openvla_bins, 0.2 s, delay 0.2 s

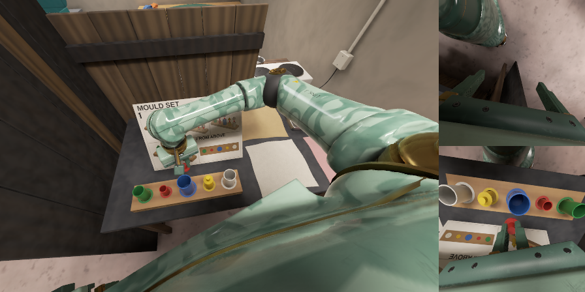R -124 70 520, 0 57 82, -87 41 -29, 14. L -345 417 395, 0 57 82, -89 38 -26, 110. Base. Head -28 55. Camera 627, 0 -57 -82

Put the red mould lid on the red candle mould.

102 150 128 128 128 127 1 128 128 128 128 128 128 255 128 128 128 128 128
